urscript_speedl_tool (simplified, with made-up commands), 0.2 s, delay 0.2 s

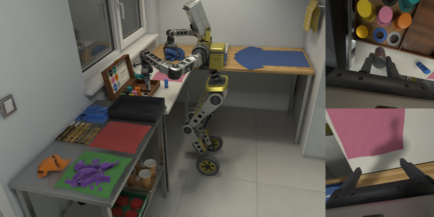R 36 817 2546, 0 100 0, -97 0 26, 110. L -154 800 1896, 1 100 0, 26 0 97, 35. Base. Camera 959, -3 48 88, 100 5 0

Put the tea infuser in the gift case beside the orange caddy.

right: speedl(in_tool([0.000, 0.000, 0.000, 0.00, 0.00, 0.00]), a=5)
right: rq_move(0)
left: speedl(in_tool([0.067, 0.081, 0.020, 0.00, 0.00, 0.00]), a=5)
left: rq_move(196)
set_base([0.000, 0.000, 0.00])
